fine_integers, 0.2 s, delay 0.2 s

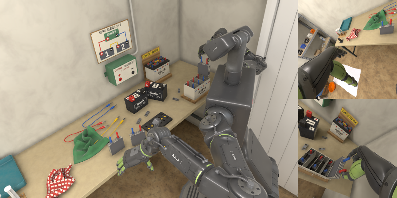R 253 -595 271, -1 1 -100, 91 -41 -1, 35, tips 14 13 124, 15 80 125, 6 46 63, -10 43 56, -22 42 51. L 297 398 306, -1 1 -100, -96 -29 1, 96, tips 15 12 123, 21 -106 124, 4 -106 125, -13 -107 122, -28 -104 102. Base. Camera -21 816 1040, 37 -70 -61, -91 -40 -10
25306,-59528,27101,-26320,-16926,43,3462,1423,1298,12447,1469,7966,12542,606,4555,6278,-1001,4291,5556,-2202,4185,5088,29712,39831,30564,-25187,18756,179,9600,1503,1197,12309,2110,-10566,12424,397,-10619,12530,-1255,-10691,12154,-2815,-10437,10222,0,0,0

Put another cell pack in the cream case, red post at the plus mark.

25330,-59439,24727,-26321,-16947,20,1914,1551,3803,11958,1748,5388,12025,608,4474,6344,-1011,4314,5523,-2133,4099,5169,29681,39858,30548,-25197,18763,185,9600,1500,1195,12309,2112,-10563,12424,396,-10617,12530,-1257,-10692,12153,-2817,-10435,10224,1,5,1
